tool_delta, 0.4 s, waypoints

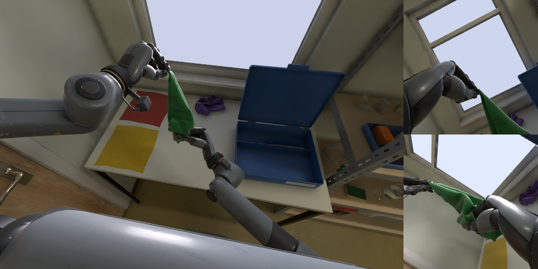R -73 487 331, -97 -18 16, 17 -7 98, 0, tips 15 44 124, 24 53 126, 6 50 125, -13 47 121. L -106 290 412, 36 72 59, -12 67 -74, 0, tips 17 -38 125, 24 -52 125, 6 -52 125, -13 -48 121. Base. Head 10 56. Camera 1578, 0 83 56, 100 0 0

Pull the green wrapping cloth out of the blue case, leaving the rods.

R521504464500473492500t506528487i498481492m500492496r500500500 L492499509498499500500t504470487i498519492m500510495r500500500 B500500500
